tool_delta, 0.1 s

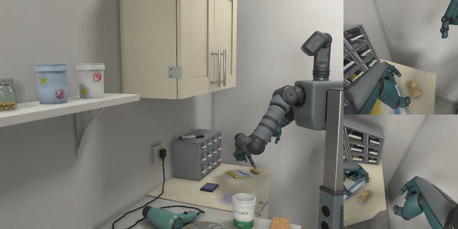R 569 448 1935, -16 98 -8, -47 0 89, 20, tips 15 23 124, 15 71 126, 6 43 75, -10 40 66, -21 39 60. L 422 555 1875, 46 88 14, 27 1 -96, 41, tips 15 -8 124, 15 -85 126, 6 -43 75, -10 -40 66, -21 -39 60. Camera 621, 0 15 99, 100 1 0

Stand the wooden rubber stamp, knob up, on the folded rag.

R500500500500500500499t500500500i500500499m500500500r500500500l500501499 L503502503501502495501t500500500i500500500m500500500r500500500l500500500
